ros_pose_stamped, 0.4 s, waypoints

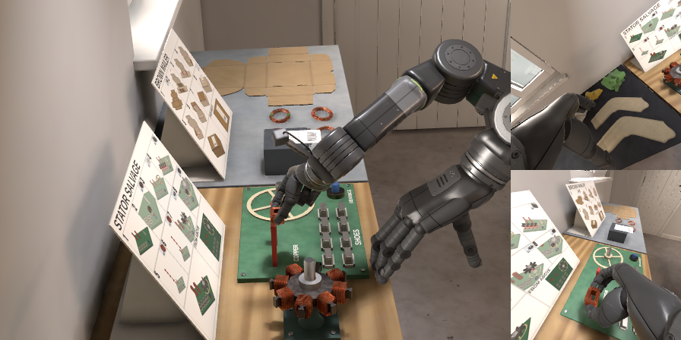R 700 -240 138, 50 4 -87, -4 -100 -7, 30, tips 15 26 124, 23 70 125, 5 70 124, -10 42 56, -22 42 51. L 528 283 359, -1 0 -100, -100 0 1, 96, tips 15 12 123, 21 -106 124, 4 -106 125, -13 -107 122, -28 -104 102. Base. Camera 723 1145 939, 1 -89 -45, -100 1 -5
right_pose: {position: {x: 0.6998, y: -0.2401, z: 0.1378}, orientation: {x: -0.966, y: 0.029, z: -0.257, w: 0.030}}
right_gripper: {position: 0.0295}
right_thumb: {thumb_x: 0.0146, thumb_y: 0.0256, thumb_z: 0.1239}
right_index: {index_x: 0.0232, index_y: 0.0704, index_z: 0.1255}
right_middle: {middle_x: 0.0055, middle_y: 0.0699, middle_z: 0.1245}
right_ring: {ring_x: -0.0101, ring_y: 0.0422, ring_z: 0.0560}
right_little: {little_x: -0.0218, little_y: 0.0417, little_z: 0.0507}
left_pose: {position: {x: 0.5276, y: 0.2834, z: 0.3592}, orientation: {x: 0.708, y: -0.707, z: -0.002, w: 0.002}}
left_gripper: {position: 0.0960}
left_thumb: {thumb_x: 0.0151, thumb_y: 0.0120, thumb_z: 0.1231}
left_index: {index_x: 0.0211, index_y: -0.1057, index_z: 0.1242}
left_middle: {middle_x: 0.0040, middle_y: -0.1062, middle_z: 0.1253}
left_ring: {ring_x: -0.0125, ring_y: -0.1069, ring_z: 0.1215}
left_little: {little_x: -0.0281, little_y: -0.1044, little_z: 0.1022}
base: {forward: 0.0000, left: 0.0000, turn_left: 0.000}

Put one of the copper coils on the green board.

right_pose: {position: {x: 0.7081, y: -0.2514, z: 0.1358}, orientation: {x: -0.967, y: 0.013, z: -0.256, w: -0.003}}
right_gripper: {position: 0.0149}
right_thumb: {thumb_x: 0.0169, thumb_y: 0.0438, thumb_z: 0.1188}
right_index: {index_x: 0.0222, index_y: 0.0604, index_z: 0.1225}
right_middle: {middle_x: 0.0062, middle_y: 0.0626, middle_z: 0.1222}
right_ring: {ring_x: -0.0102, ring_y: 0.0424, ring_z: 0.0558}
right_little: {little_x: -0.0215, little_y: 0.0417, little_z: 0.0507}
left_pose: {position: {x: 0.5273, y: 0.2829, z: 0.3601}, orientation: {x: 0.707, y: -0.707, z: -0.002, w: 0.002}}
